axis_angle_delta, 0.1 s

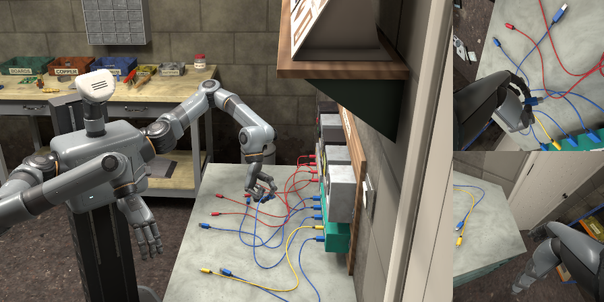R 503 -49 200, 0 0 -100, 100 0 0, 96, tips 17 -13 122, 29 106 123, 6 107 125, -18 107 121. L 456 432 129, 77 27 -58, 32 63 71, 1, tips 17 -33 107, 25 -57 109, 6 -45 63, -14 -43 56. Base. Camera 1516 -447 1002, -74 50 -45, 57 82 -3

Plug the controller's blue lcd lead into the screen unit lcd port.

right position: 0.0 0.0 0.0
left position: 2.4 2.3 2.3; rotation: 0.31 -0.58 -0.75 19.6; gripper: 0.0; thumb: 0.2 -0.8 -0.4; index: -0.1 1.0 -0.6; middle: 0.0 0.0 0.1; ring: 0.0 0.0 0.0
base: 0.0 0.0 0.0
